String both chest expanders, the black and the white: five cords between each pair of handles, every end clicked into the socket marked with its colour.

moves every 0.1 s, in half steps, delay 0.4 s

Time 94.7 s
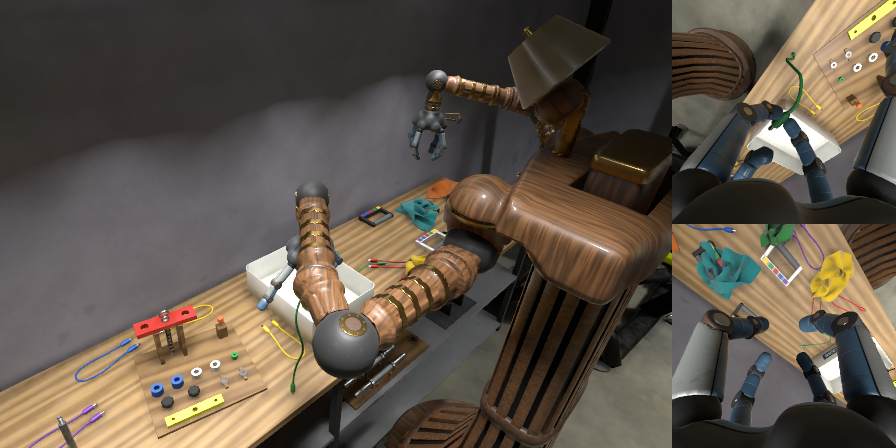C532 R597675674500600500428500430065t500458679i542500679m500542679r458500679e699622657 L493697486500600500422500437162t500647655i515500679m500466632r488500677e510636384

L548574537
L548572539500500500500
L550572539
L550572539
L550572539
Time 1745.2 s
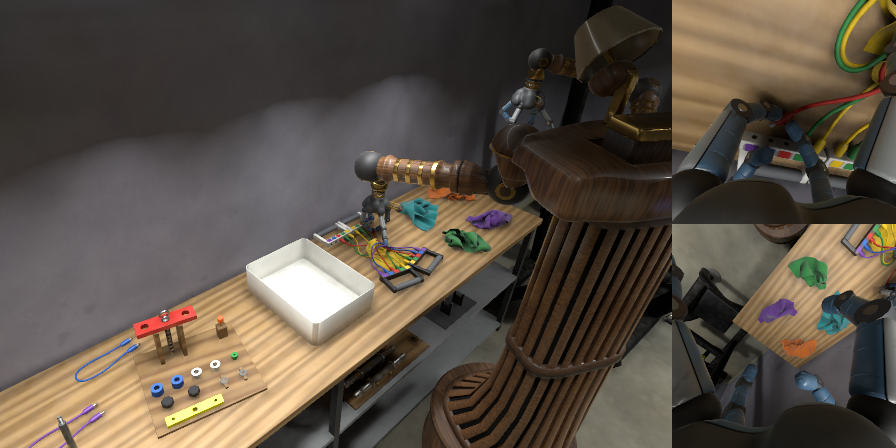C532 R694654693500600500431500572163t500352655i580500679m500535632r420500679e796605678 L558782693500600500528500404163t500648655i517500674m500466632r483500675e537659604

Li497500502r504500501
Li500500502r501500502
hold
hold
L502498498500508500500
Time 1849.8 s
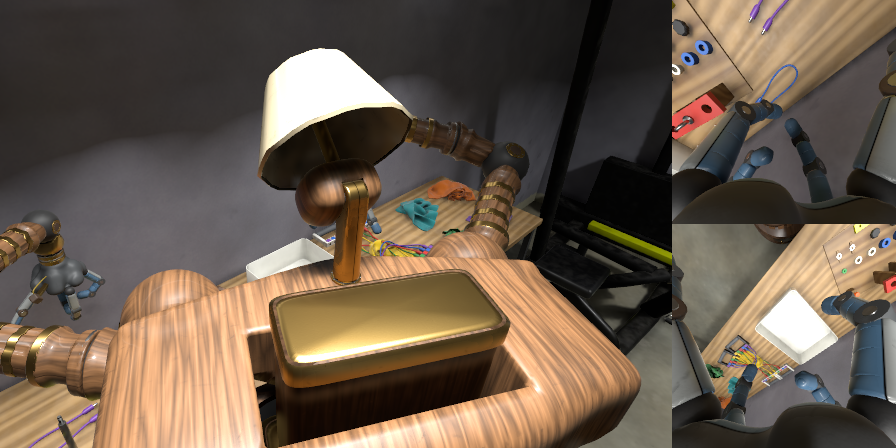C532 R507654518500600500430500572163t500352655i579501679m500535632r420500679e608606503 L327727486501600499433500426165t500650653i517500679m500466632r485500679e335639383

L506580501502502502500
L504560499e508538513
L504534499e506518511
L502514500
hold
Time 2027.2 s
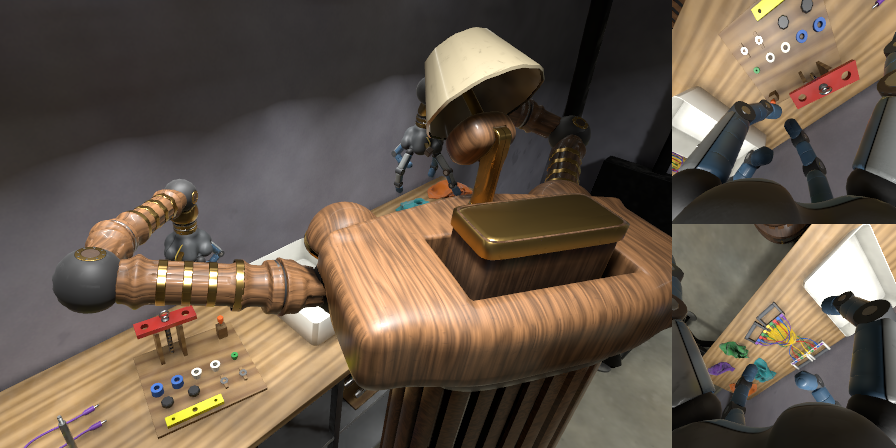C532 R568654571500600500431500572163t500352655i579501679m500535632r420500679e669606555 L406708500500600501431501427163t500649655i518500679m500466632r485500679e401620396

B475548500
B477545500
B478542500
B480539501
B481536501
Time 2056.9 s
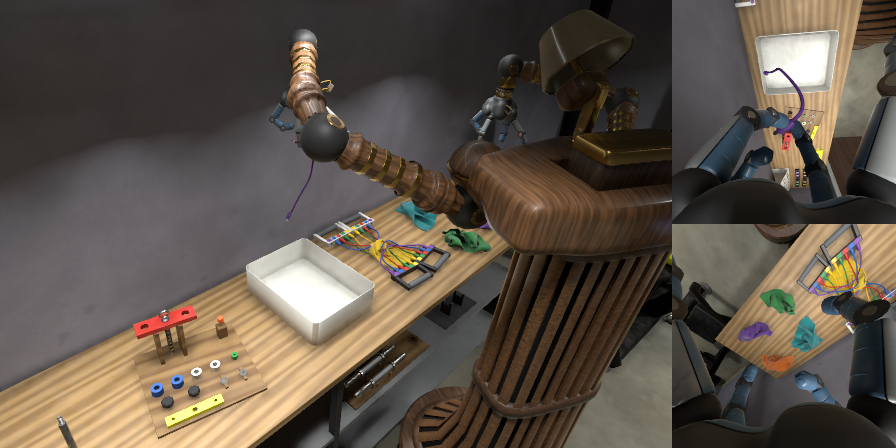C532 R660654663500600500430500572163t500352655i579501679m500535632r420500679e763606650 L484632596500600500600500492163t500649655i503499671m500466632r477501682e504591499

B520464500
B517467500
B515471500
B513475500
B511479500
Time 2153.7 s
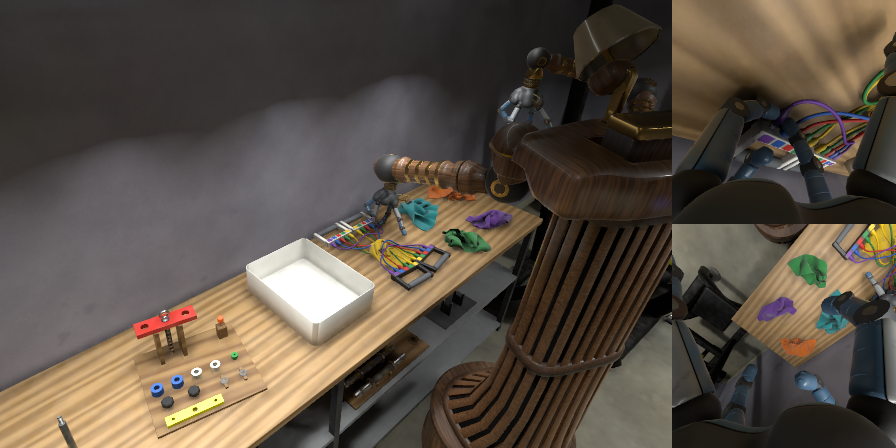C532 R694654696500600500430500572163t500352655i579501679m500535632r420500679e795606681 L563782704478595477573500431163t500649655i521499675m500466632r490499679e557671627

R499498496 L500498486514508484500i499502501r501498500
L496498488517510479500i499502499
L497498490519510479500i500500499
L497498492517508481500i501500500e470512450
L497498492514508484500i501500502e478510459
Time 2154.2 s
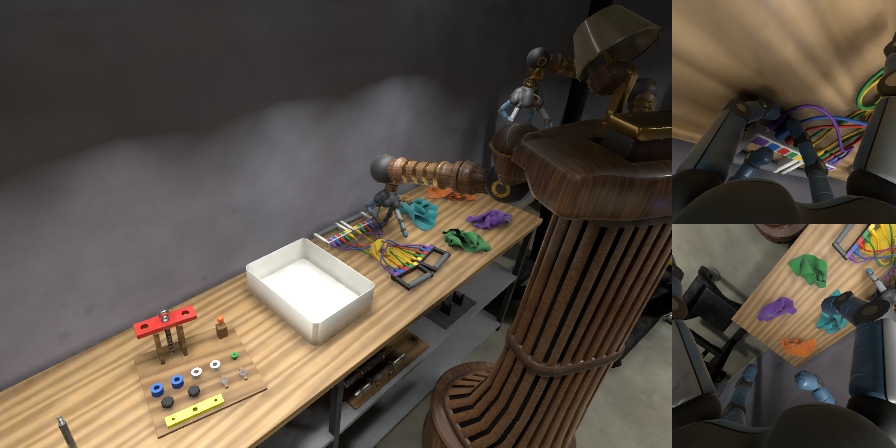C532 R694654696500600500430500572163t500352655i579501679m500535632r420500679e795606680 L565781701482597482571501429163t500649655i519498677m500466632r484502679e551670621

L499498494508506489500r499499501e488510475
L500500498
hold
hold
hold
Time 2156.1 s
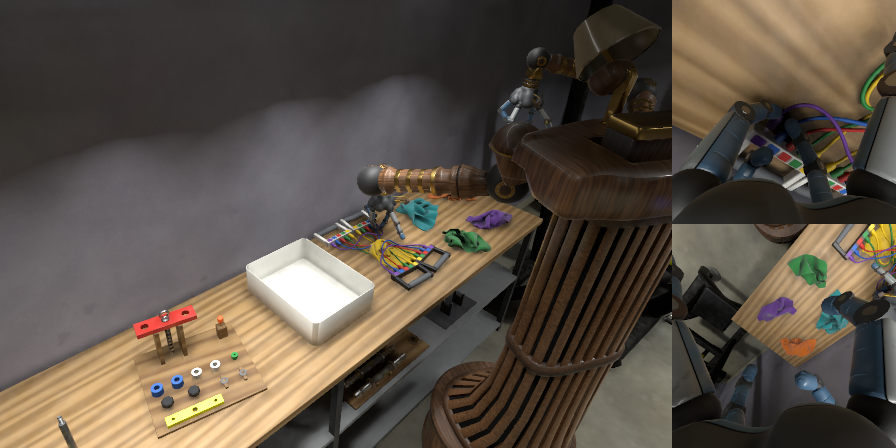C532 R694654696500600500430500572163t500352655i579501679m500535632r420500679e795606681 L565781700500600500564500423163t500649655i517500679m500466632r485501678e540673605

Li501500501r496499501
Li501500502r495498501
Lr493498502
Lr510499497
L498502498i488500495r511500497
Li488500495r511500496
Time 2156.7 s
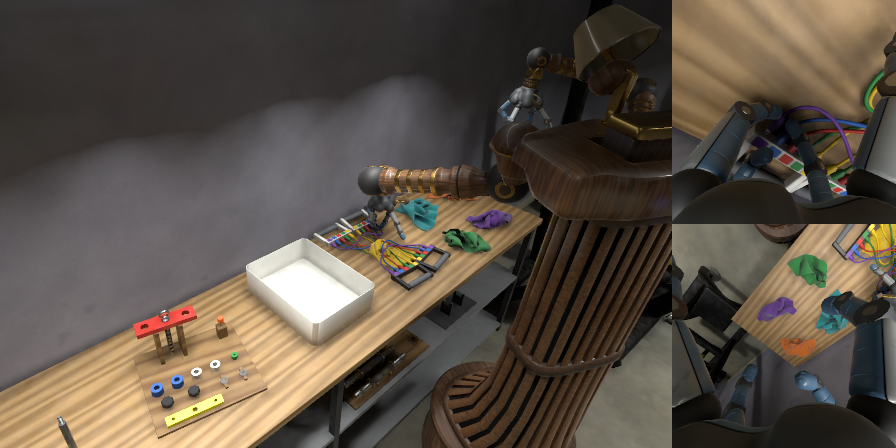C532 R694654696500600500430500572163t500352655i579501679m500535632r420500679e795606681 L565782700500600500565500424163t500649655i517500678m500466632r484501678e541674605

Lr512500494
Lr513500493
hold
Lr514500491
L500502498500498500500r516499489
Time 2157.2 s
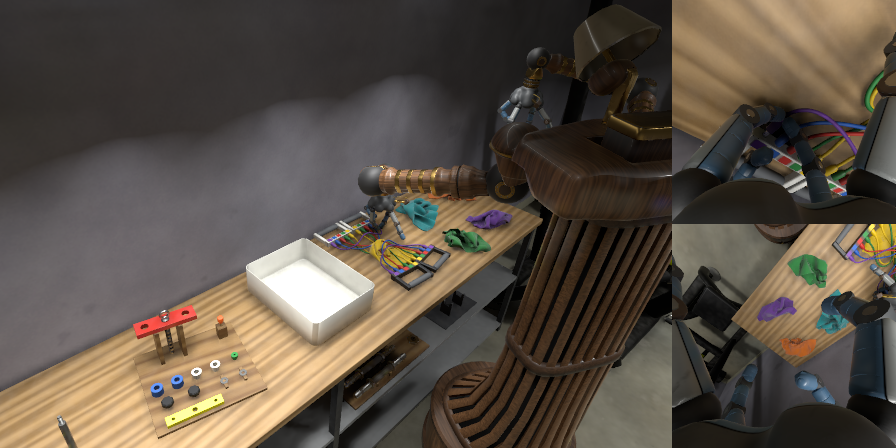C532 R694654696500600500430500572163t500352655i579501679m500535632r420500679e795606681 L565782700500600500565500424163t500649655i511500678m500466632r490500677e541674605

Li491500495r516499489
Lr516497489
hold
hold
L503500495
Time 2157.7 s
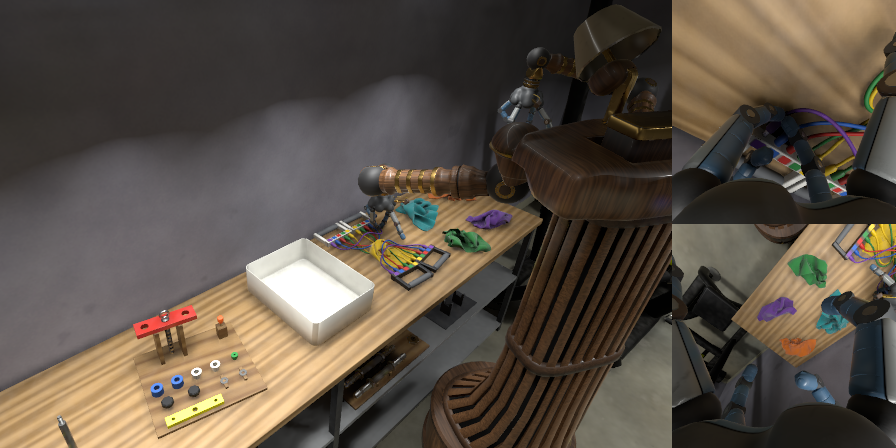C532 R694654695500600500430500572163t500352655i579501679m500535632r420500679e795606681 L565782700500600500565500424163t500649655i512500678m500466632r494501675e541674605

L505500493
L507500491
L510498488r503501498
L510498486r505503498
L507498491r506503497
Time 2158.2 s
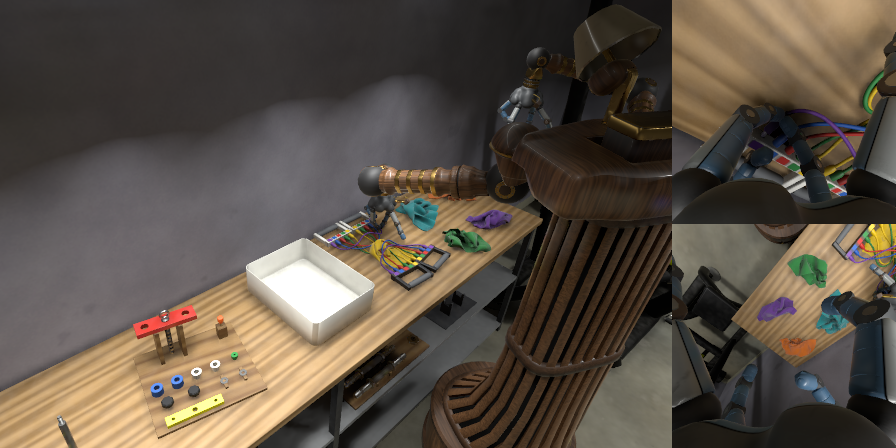C532 R694654696500600500430500572163t500352655i579501679m500535632r420500679e795606681 L565782700500600500566500424163t500649655i512499678m500466632r497500673e541674605

L505498495i491500495r509503495
L504498497i491499496r509502494
L502498498r505500497
Lr503499498
Lr503499498
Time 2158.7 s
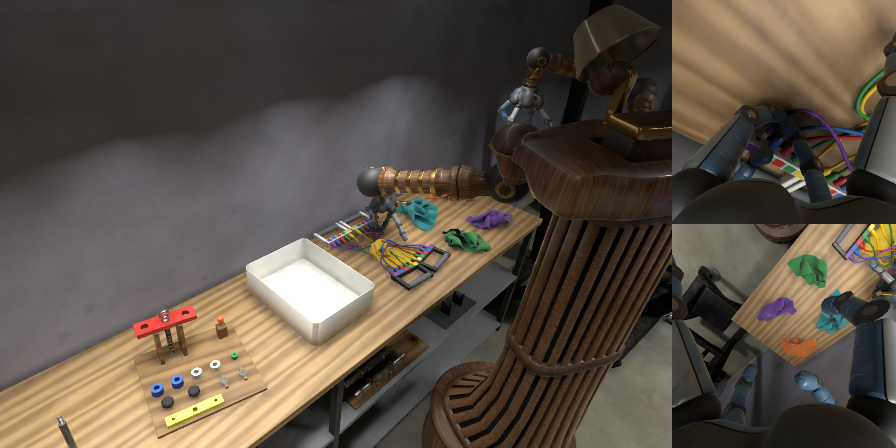C532 R694654695500600500430500572163t500352655i579501679m500535632r420500679e795606681 L567782698500600500566500424163t500649655i510501677m500466632r497501674e540674603

Lr503499497
Li492500495
hold
hold
hold
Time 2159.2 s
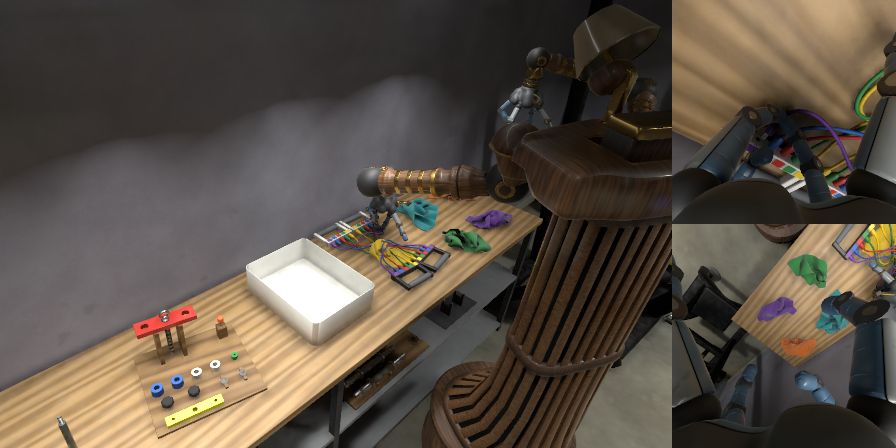C532 R694654696500600500430500572163t500352655i579501679m500535632r420500679e795606681 L567782698500600500566500424163t500649655i509500678m500466632r496500675e540674603

hold
L510498499498508498500
L516500500495514497500
L520500499495520497500e514498524
L518500497495524497500i493500496
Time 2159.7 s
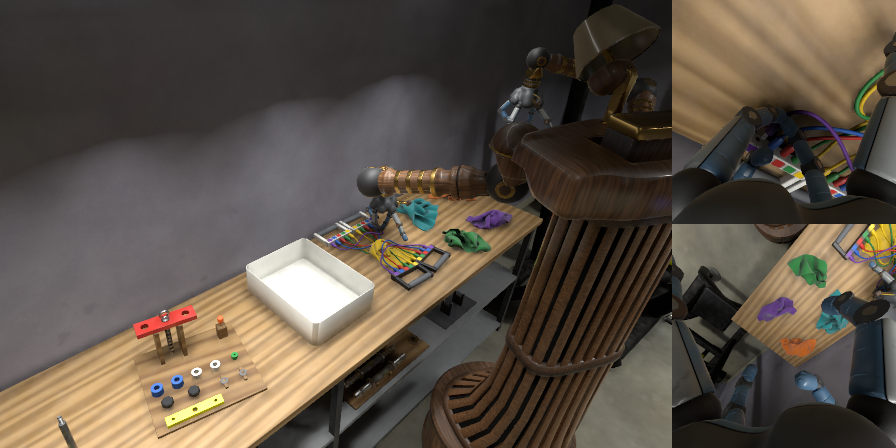C532 R693654696500600500430500572163t500352655i579501679m500535632r420500679e795606681 L567782698500600500566500424163t500649655i509500677m500466632r494500674e540674603

L512500496496526499500
L510500497498528500500r505501498
L507500495498530500500
L505500495498530498500
L507500495498528498500e509498517
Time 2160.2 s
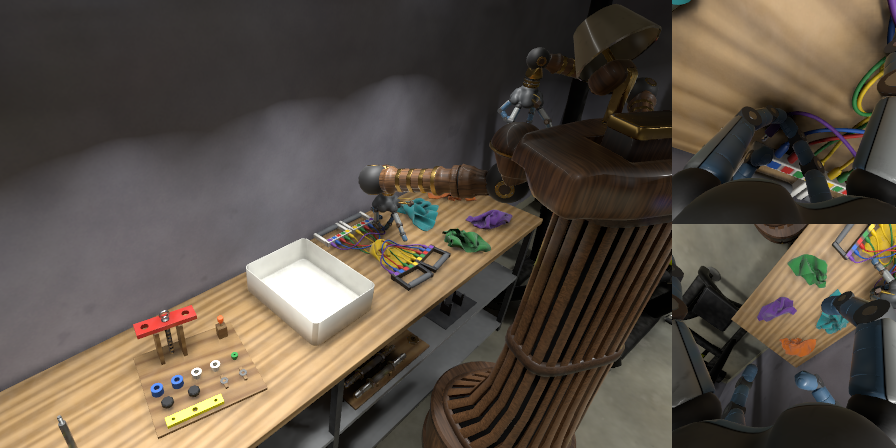C532 R694654696500600500430500572163t500352655i579501679m500535632r420500679e795606681 L571782698502600496551495414163t500649655i508500677m500466632r494499674e542673606

L507500495498528500500e506492513
L506500497500528500500
L505500495498528500500
L505500495498528500500
L505500495500530500500
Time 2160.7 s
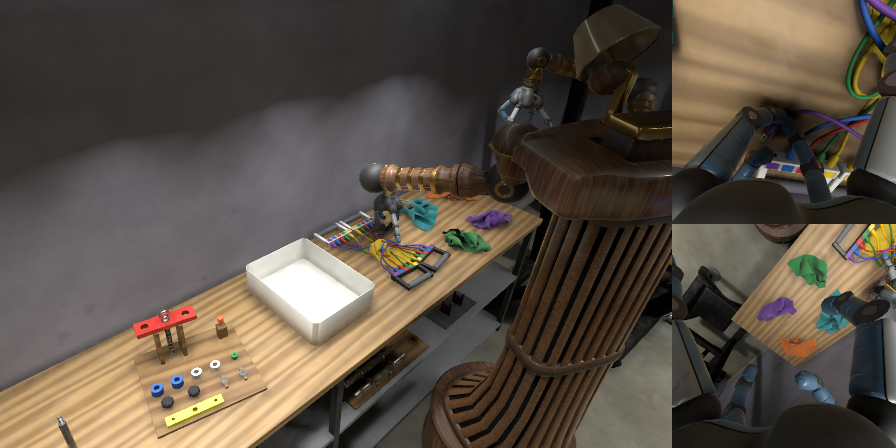C532 R693654696500600500430500572163t500352655i579501679m500535632r420500679e795606681 L573782697501600494525493403163t500649655i508500677m500466632r494499675e543672608

L503500495500530500500
L504500497500528500500e506494511
L504500497500528500500
L504500497500528500500
L504500497502530500500
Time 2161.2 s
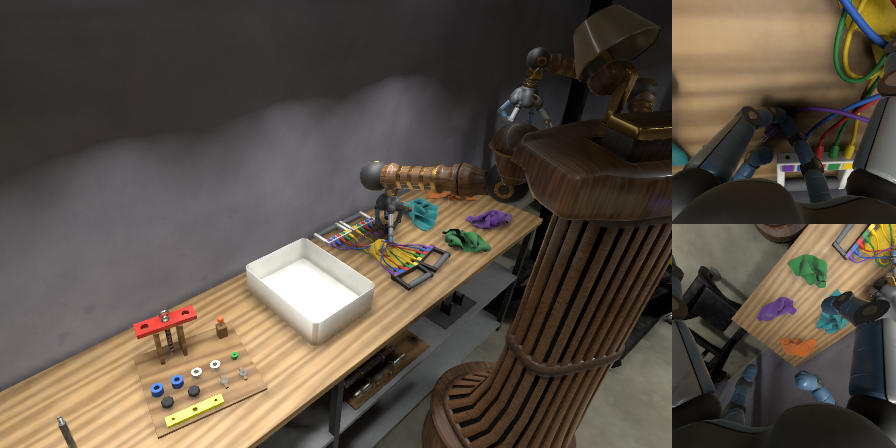C532 R694654696500600500430500572163t500352655i579501679m500535632r420500679e795606681 L574782696500600493497493400163t500649655i509500677m500466632r494499675e543671610

L504500497502530500500
L501500496500530500500
L501500496500530500500e505498509
L502500498502526500500
L502500498502520500500
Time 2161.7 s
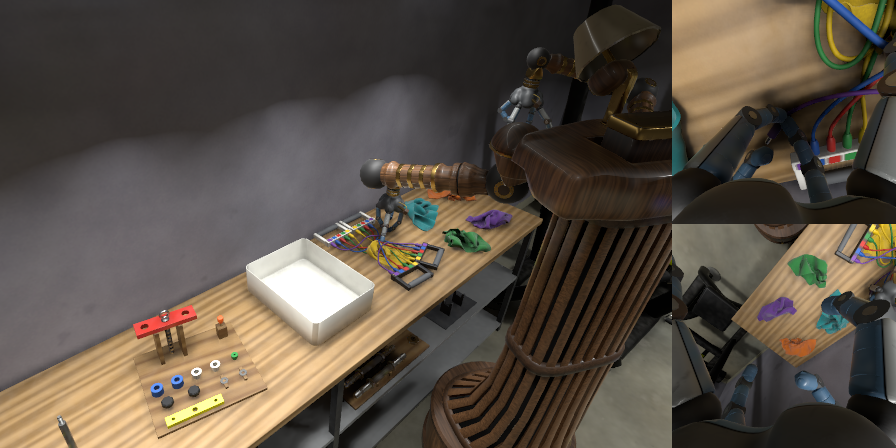C532 R694654696500600500430500572163t500352655i579501679m500535632r420500679e795606681 L574782696498600494470494405163t500649655i509500677m500466632r494500676e543669610

L502500498500512500500
hold
L500500500
hold
hold
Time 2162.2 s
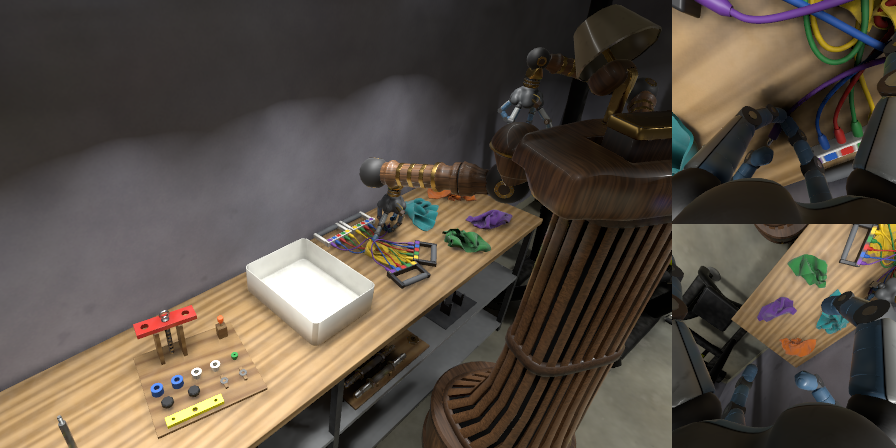C532 R694654696500600500430500572163t500352655i579501679m500535632r420500679e795606681 L575782695497600495450494414163t500649655i509500677m500466632r494500676e542668610

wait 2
Li508499501r492500502
hold
Li508500501r491500502
Li509500502r490499502
Li510500502r490500503
Li511500502r491500503
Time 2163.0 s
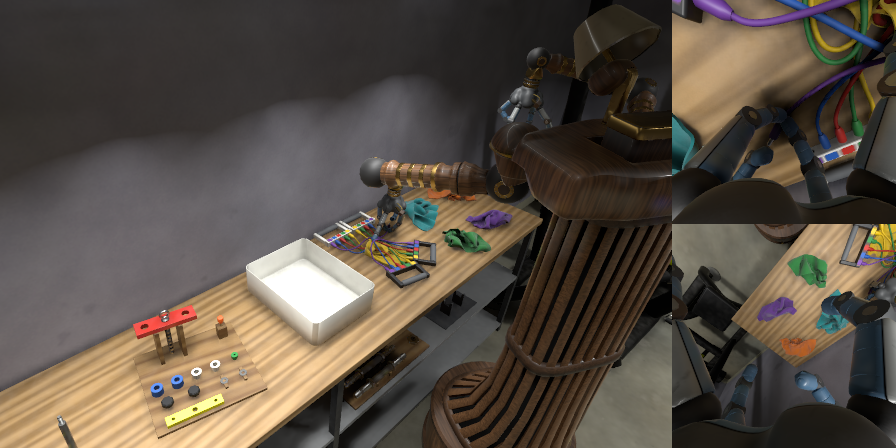C532 R694654696500600500430500572163t500352655i579501679m500535632r420500679e795606681 L575782696497600495449494414163t500649655i510500677m500466632r493500675e542668610

Li513500504r491500504
Li511500505r490500505
Li504499504
Li497499501r493500504
Li493499500r496500503
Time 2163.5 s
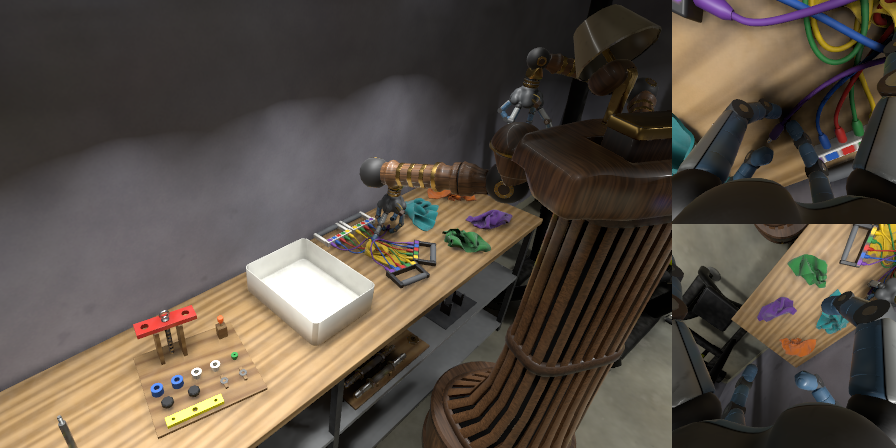C532 R694654696500600500430500572163t500352655i579501679m500535632r420500679e795606681 L575782696497600495449494414163t500649655i520500678m500466632r481500678e542668610

Li492499499r499500502
L500504498i498500499r503500498
L500494498i501501499r504500497
L502480498r504500496
L500462498r502500499e497478505
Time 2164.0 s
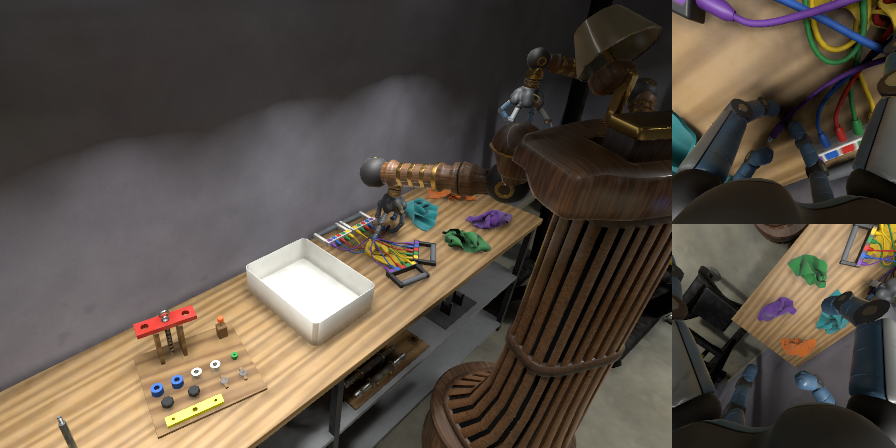C532 R694654695500600500430500572163t500352655i579501679m500535632r420500679e795606681 L575781696497600495449494414163t500649655i522500680m500466632r478500680e542668610

L500454498r499500501e494470501
L500458498r498500502
L500468498
L500482498
hold
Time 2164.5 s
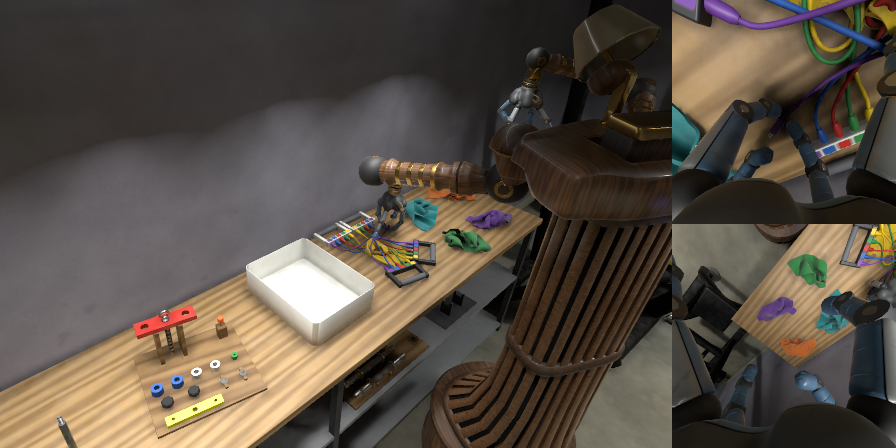C532 R693654696500600500430500572163t500352655i579501679m500535632r420500679e795606681 L575778696496600496449494414163t500648655i519500679m500466632r483500677e541665610

hold
L502498498
hold
hold
hold
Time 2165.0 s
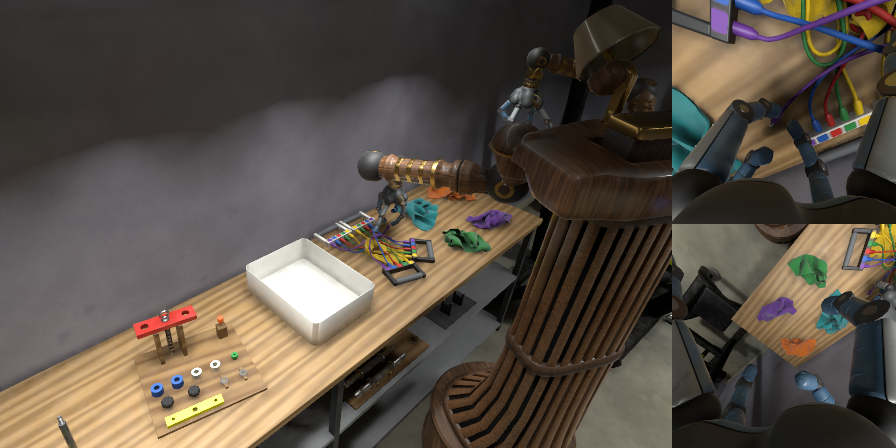C532 R694654696500600500430500572163t500352655i579501679m500535632r420500679e795606681 L575771696497600496449495414162t500648655i520500679m500466632r481500679e540661609

hold
hold
hold
R494502489
R483508478500498500500
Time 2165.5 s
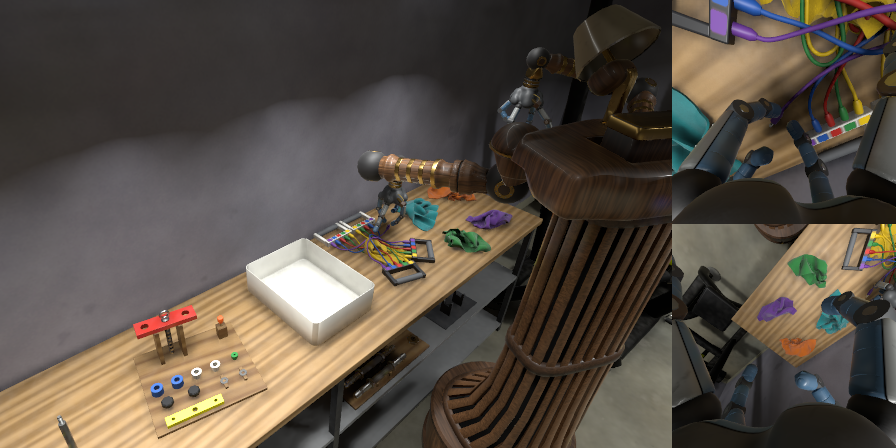C532 R694654696500600500430500572163t500352655i579501679m500535632r420500679e795606681 L575771696497600495449494414163t500648655i520500679m500466632r481500679e540661609

R466514461500496500500
R451520445500496500500
R437526430500496500500e443498523
R432530423500494500500e433496522
R430530421500492502500e427502523
R430530421498492502500e420504522
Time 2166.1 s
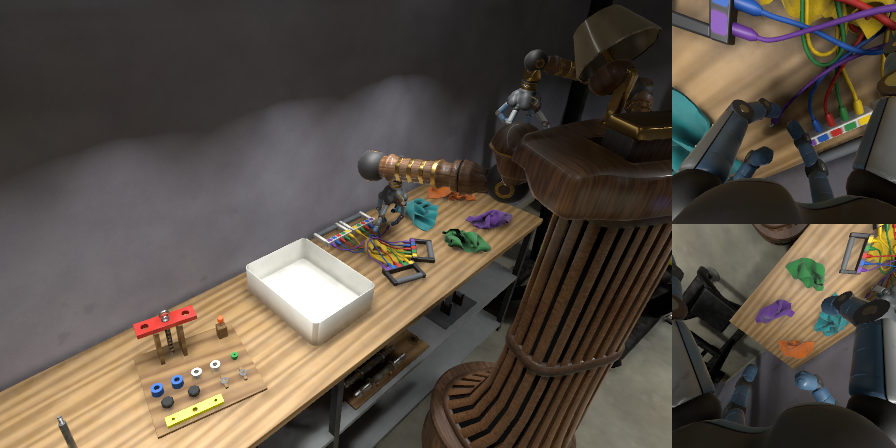C532 R689656691500600500429500571163t500352655i579501679m500535632r420500679e791606682 L575771696497600495449494414163t500648655i520500679m500466632r481500679e540661609

R430530421498494502500e416502519
R430530421500494502500e412504517
R430530421500494502500e407506514
R430532421498494502500e404508508
R432532423498494502500e404512504
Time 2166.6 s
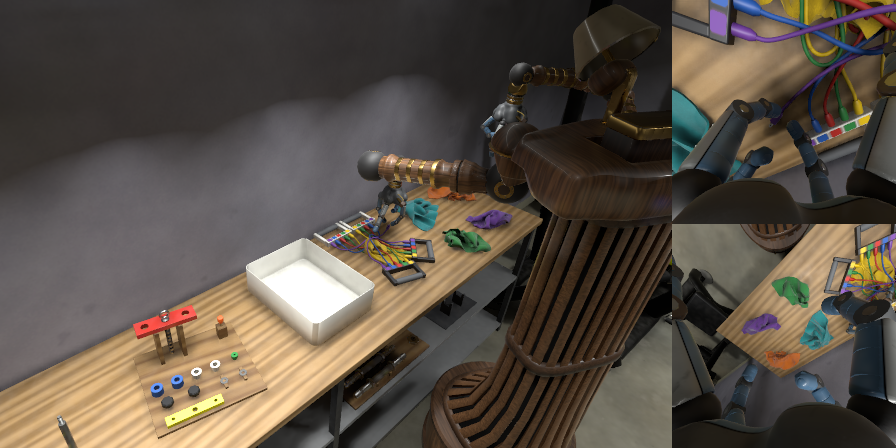C532 R670665671500600500425500566163t500352655i579501679m500535632r420500679e772604688 L575771695497600495449494414163t500648655i520500679m500466632r481500679e540661609

R430534425498492502500e401514501
R431542433498492502500e403522498
R435554443498494502500e408528495
R439566456500496502500
R441574468500496502500
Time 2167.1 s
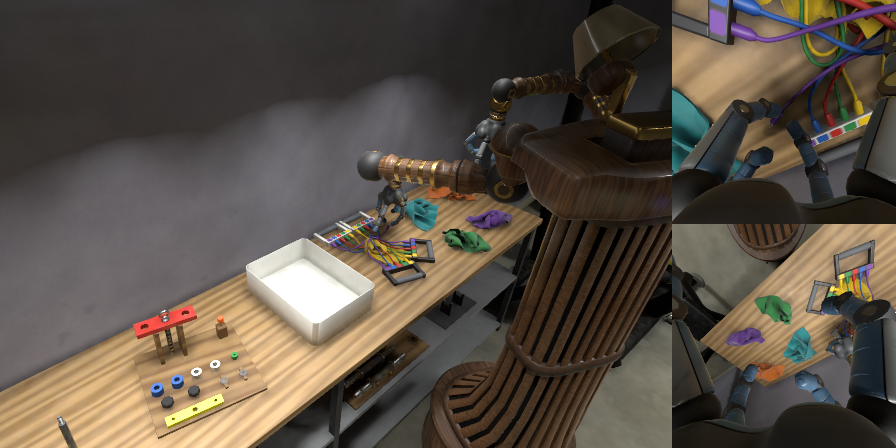C532 R650674649501600500422500562163t500352655i579501679m500535632r420500679e745604690 L575771695497600495449494414163t500648655i520500679m500466632r481500679e540661609

R449582481498494502500
R452586493e451556499
R456588501501496504500e455556497
R458590500e459556496
R458590500500498502500e459560494
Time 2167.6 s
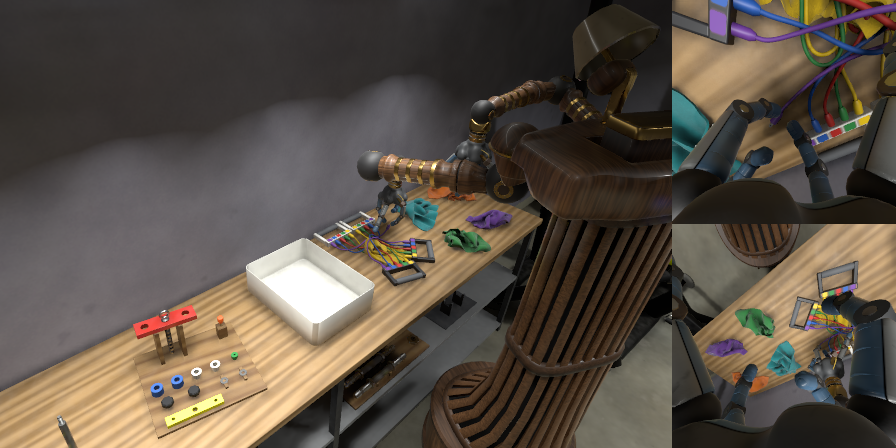C532 R631690635501600500419501558163t500352655i579501679m500535632r420500679e719611688 L575771695497600495449494414163t500648655i520500679m500466632r481500679e540661609

R456590501500496502500e456562490
R458590502e462558489
R458590502501498504500e464558487
R458590502501496504500
R458588502
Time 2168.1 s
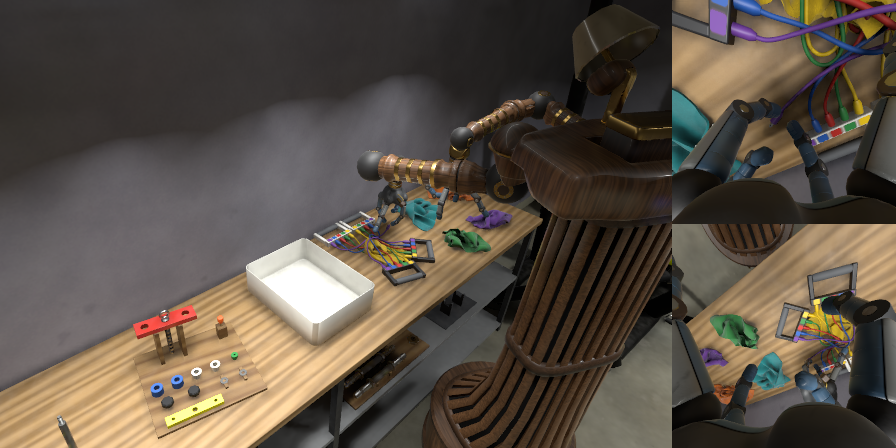C532 R618715634501600500417501555163t500352655i579501679m500535632r420500679e705626686 L575771695497600495449494414163t500648655i520500679m500466632r481500679e540661609

R458588502500496502500e462562477
R460588502e460554474
R470584500
R482578501503498504500
R492568503
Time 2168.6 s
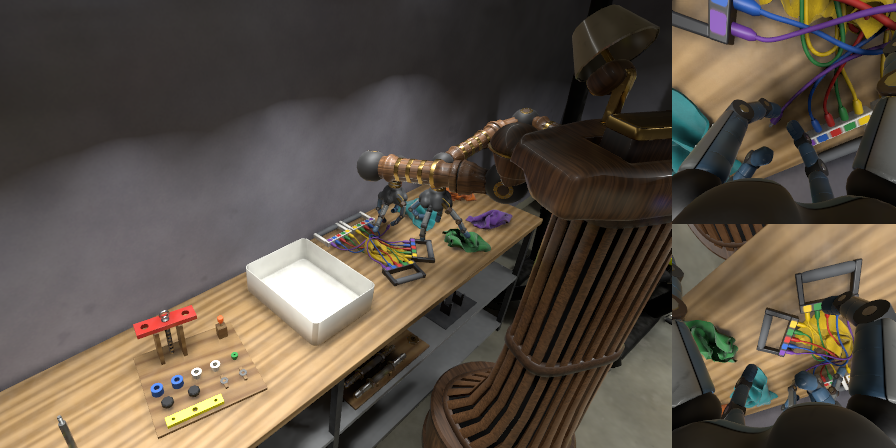C532 R605741634501600499415501552163t500352655i579501679m500535632r420500679e694643682 L575771695497600495449494414163t500648655i520500679m500466632r481500679e540661609

R500562502e497538490
R502546502e497526492
R502530502e497518494
R504516499
hold
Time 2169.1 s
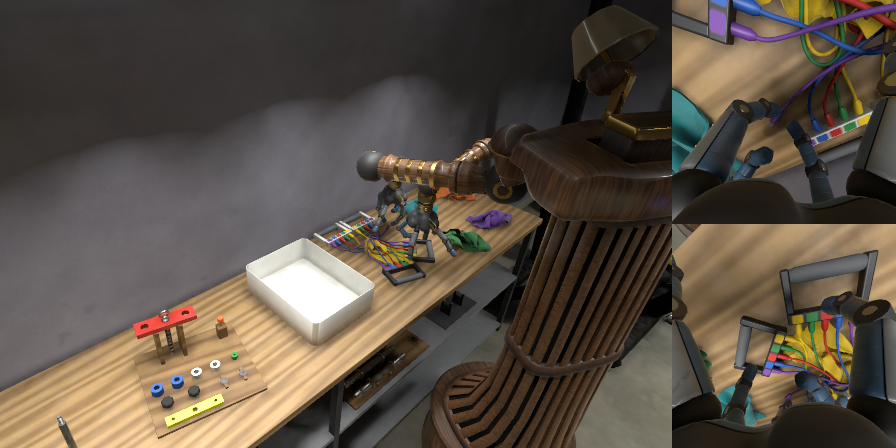C532 R597763634501600500414501550163t500352655i579501679m500535632r420500679e686657676 L575771695497600495449494414163t500648655i520500679m500466632r481500679e540661609

hold
hold
hold
hold
hold
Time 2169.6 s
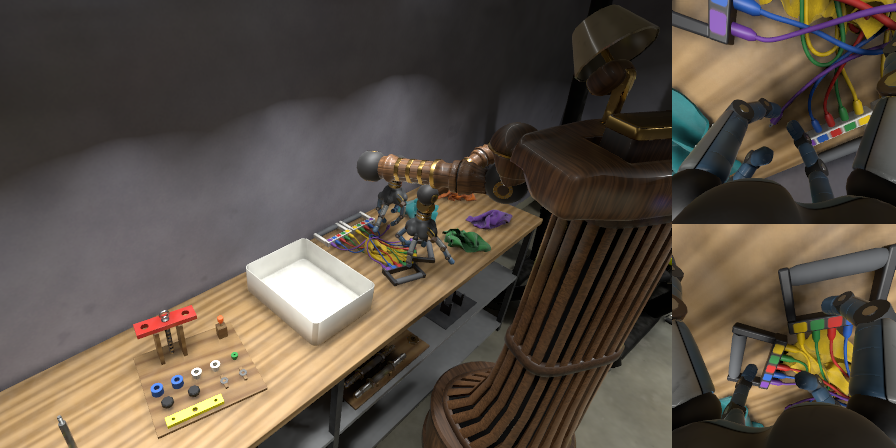C532 R598771635500600500414500550163t500352655i579501679m500535632r420500679e685661675 L575771695497600495449494414163t500648655i520500679m500466632r481500679e540661609

R505506503500496500500
R505516507500492500500
R506524511500490500500
R508526511500492500500
R507524505500494500500
R504520499500498500500
R504518497500502500500
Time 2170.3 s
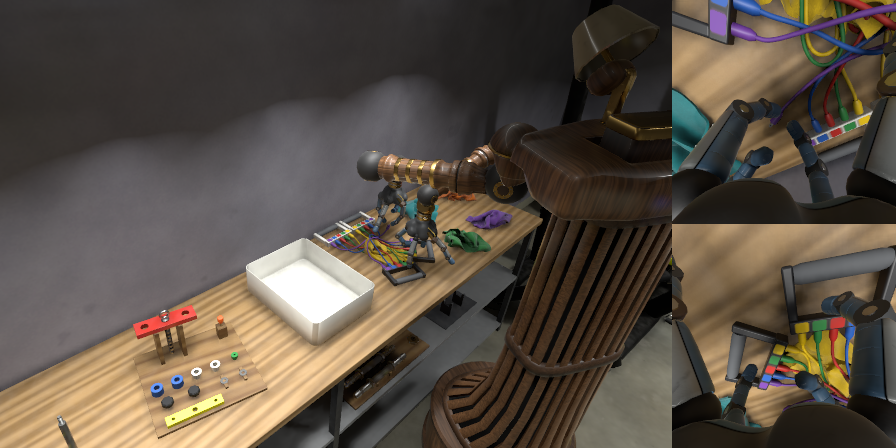C532 R598773636500600500412500548163t500352655i579501679m500535632r420500679e686662675 L575771695497600495449494414163t500648655i520500679m500466632r481500679e540661609

R507514495500504500500
R517508491500510502500e507502503
R527502488500516502500
R530498485500516500500
R530498483500516500500
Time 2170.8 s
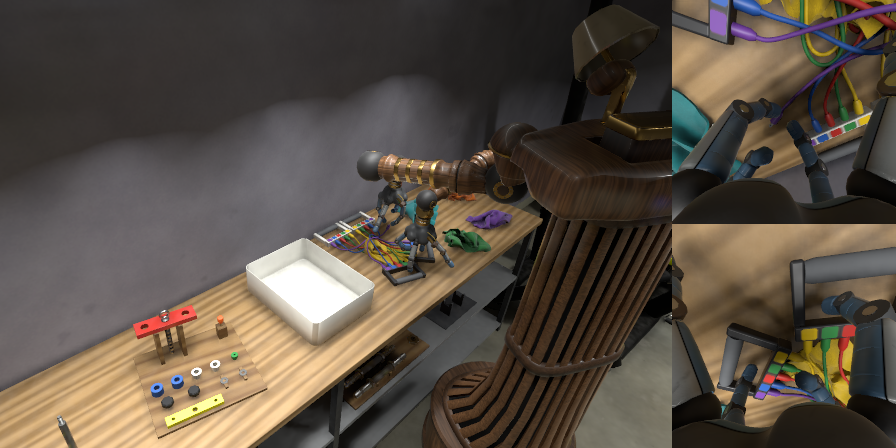C532 R599780637501600500411501545163t500352655i579501679m500535632r420500679e687667674 L575771695497600495449494414163t500648655i520500679m500466632r481500679e540661609

R528498482500518500500r500499500
R525498480500520500500r500498500
R523498478500520500500r500497499
R521500477500520500500r499496499e504506501
R521500475500520498500i501499499r499496499e500500500
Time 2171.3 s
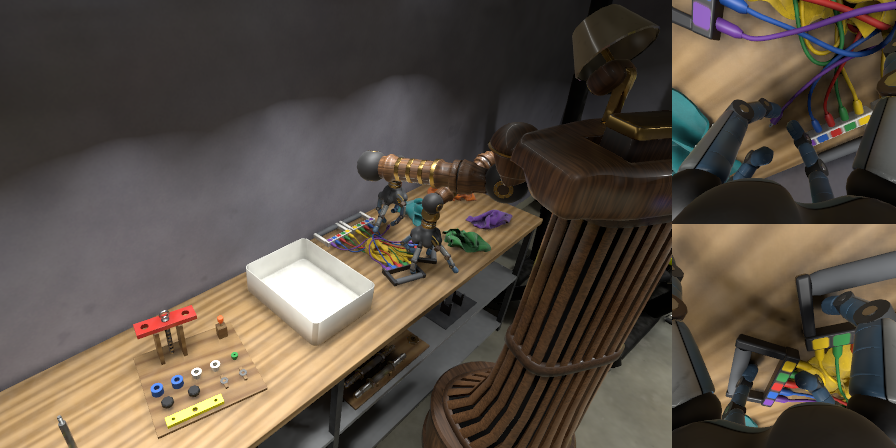C532 R605781634500600500417500556163t500352655i579501679m500535632r420501679e690666676 L575771696497600495449494414163t500648655i520500679m500466632r481500679e540661609

R519496477500518500500i501498499r498496500
R512486486500514500500i501497498r498498501
R503476495500508500500r498500501
R500462500i500499500r499502502
R500448500i500501501r501503501
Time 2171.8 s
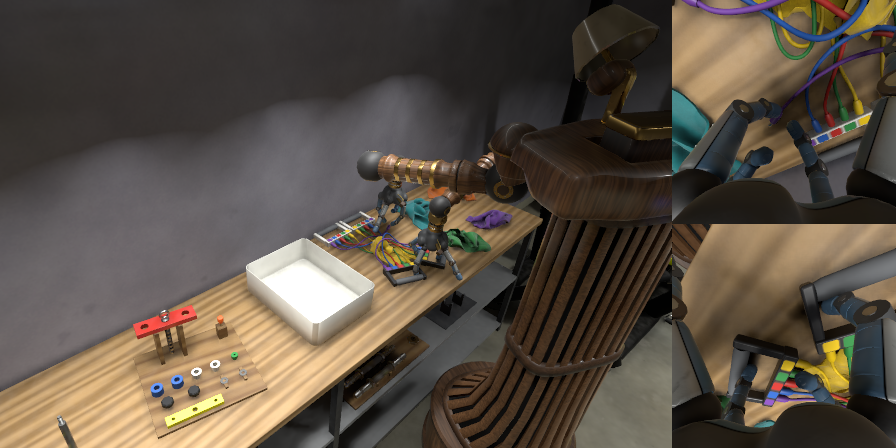C532 R610781629500600500429500571163t500352655i579501679m500535632r420499678e692667677 L575771695497600495449494414163t500648655i520500679m500466632r481500679e540661609

R502430500500498500500i500502501r502502500e504460512
R506418497500496498500e506452513
R508414497500496498500r501500499e506450511
R508412497500496500500e508448511
R512412496500496500500e510450511
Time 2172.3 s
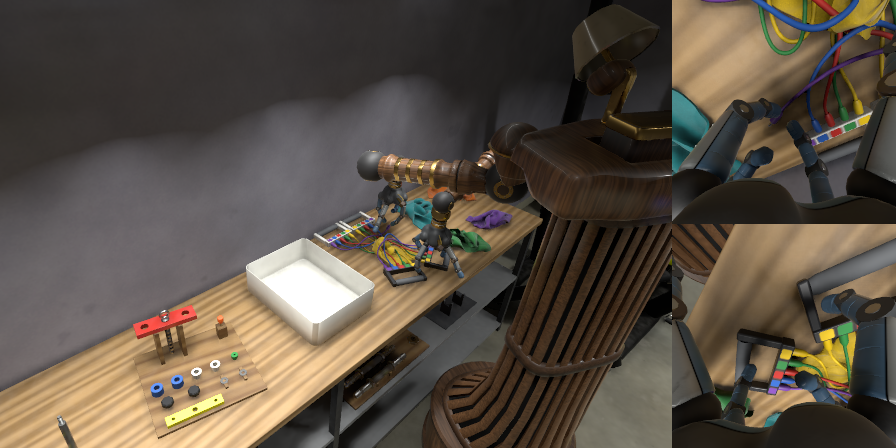C532 R611773627500600500434500575163t500352655i580498678m500535632r419499680e693664679 L575771696497600495449494414163t500648655i520500679m500466632r481500679e540661609

R516410498e516452512
R524404498500498498500e520446513
R534400499e529442516 Le503506504
R540400500e537444517
R543396502e539442515
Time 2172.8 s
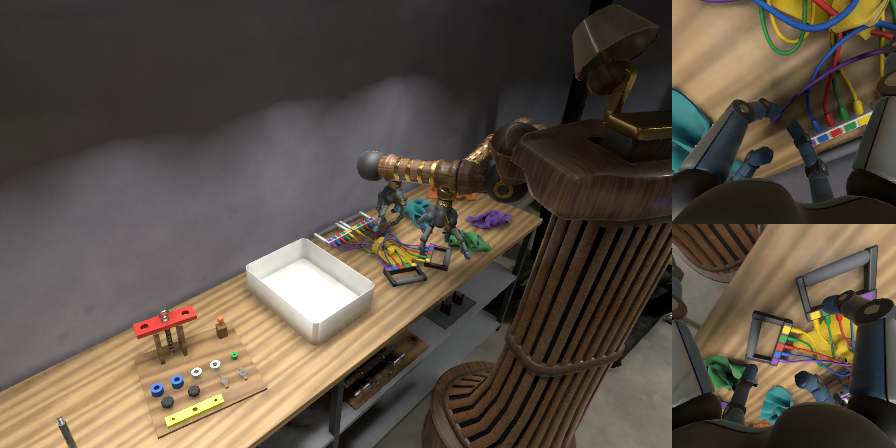C532 R613749626499600500431499573163t500352655i580500679m500535632r420500679e696649683 L575771695497600495449494414163t500648655i520500679m500466632r481500679e540661609

R547396501e540444512
R547396501e544440510
R547398501e546440507
R547398501e548446507
R550398509e553448506
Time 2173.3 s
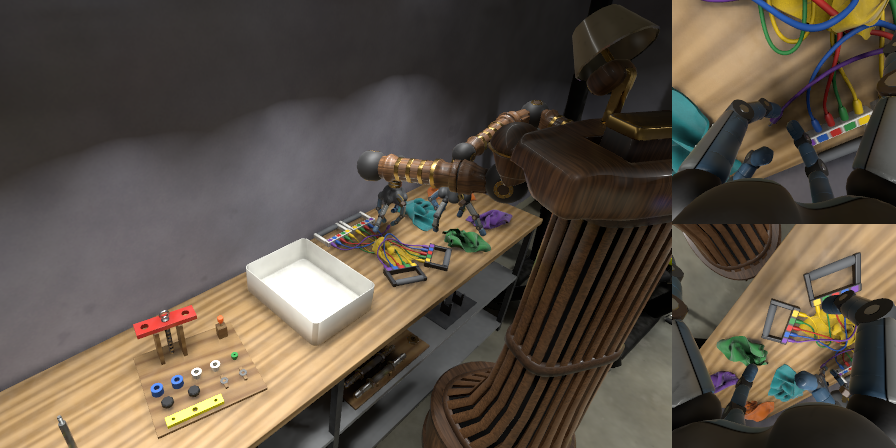C532 R622721627499600500431499572163t500352655i580500679m500535632r420500679e705632687 L575771696497600495449494414163t500648655i520500679m500466632r481500679e540661609

R555404518e564452507
R562414533e576462509
R568426547e589474511
R572442560e597486510
R575456570e604496509
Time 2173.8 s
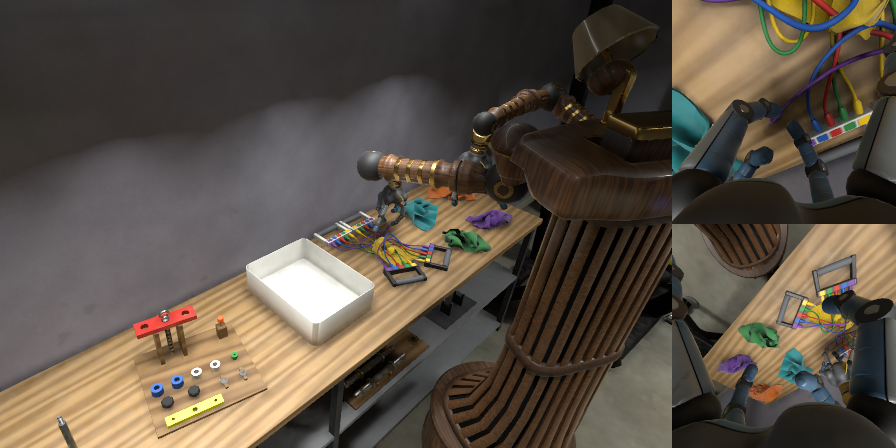C532 R634693628499600500430499572163t500352655i580500679m500535632r420500679e719615689 L575771695497600495449494414163t500648655i520500679m500466632r481500679e540661609

R576464578e606504505
R575468580e603508501
R575468580e598510496
R575468580e596512492
R575470580e591514489
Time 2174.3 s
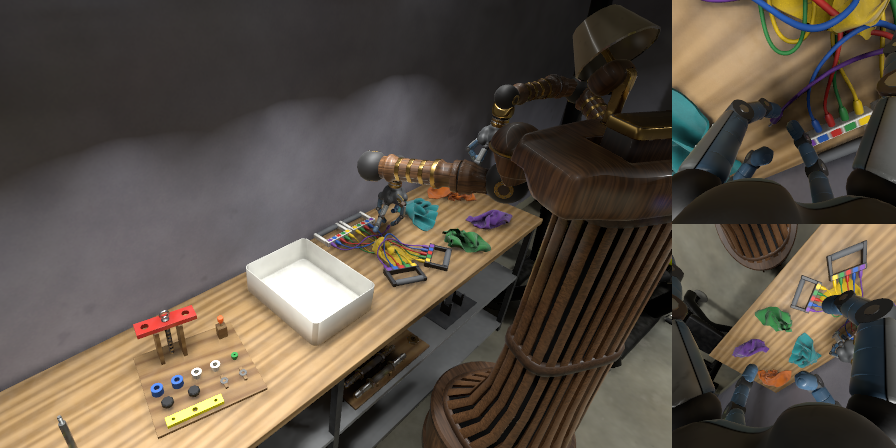C532 R653674642499600500430499572163t500352655i580500679m500535632r420500679e745608691 L575771696497600495449494414163t500648655i520500679m500466632r481500679e540661609

R575470580e585514485
R567472573e570510484
R558476562e558510485
R541484544e537504489
R526490526e519502493
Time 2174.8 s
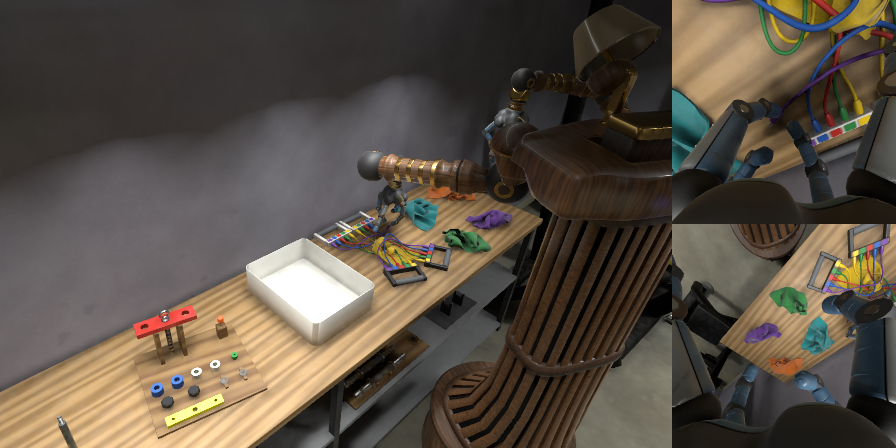C532 R673665665499600500430500572163t500352655i580500679m500535632r420500679e773610690 L575771695497600495449494414163t500648655i520500679m500466632r481500679e540661609

R512494512
hold
hold
hold
R504500497500500500500
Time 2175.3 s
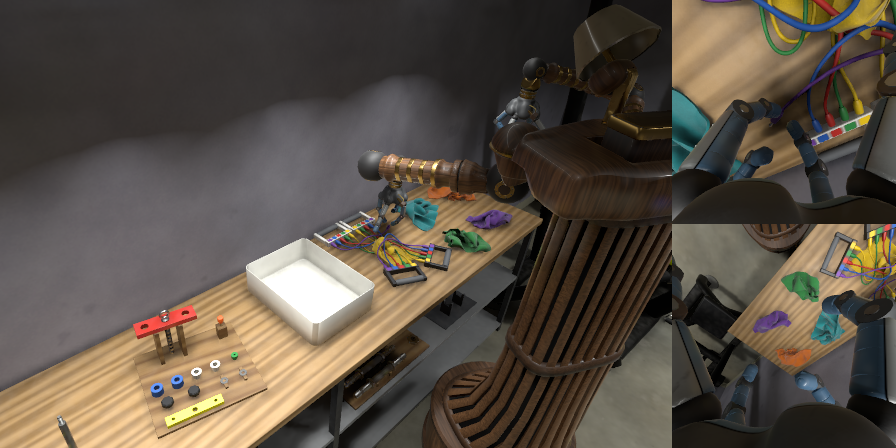C532 R686660679500600499430500572163t500352655i580500679m500535632r420500679e788612686 L575771696497600495449494414163t500648655i520500679m500466632r481500679e540661609

hold
hold
hold
hold
hold
